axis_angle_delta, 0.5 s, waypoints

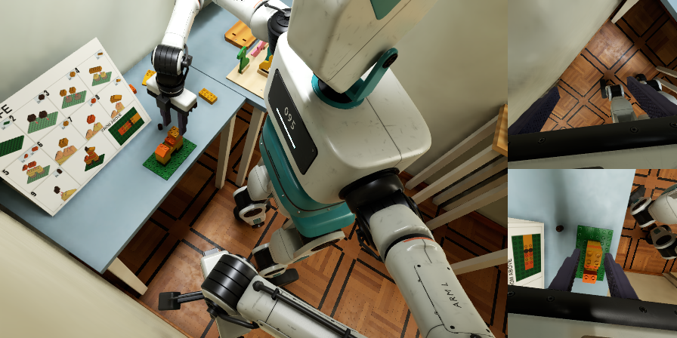R 332 -263 122, 0 0 -100, -64 77 0, 45. L 355 261 235, 0 0 -100, 0 -100 0, 128. Base. Camera 412 307 927, -29 -40 -87, -93 33 16

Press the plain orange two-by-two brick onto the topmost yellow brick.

right position: -2.8 -9.8 2.6; rotation: 0.54 -0.70 -0.47 8.0; gripper: 5.1
left position: 0.0 0.0 0.0
base: 0.0 0.0 0.0
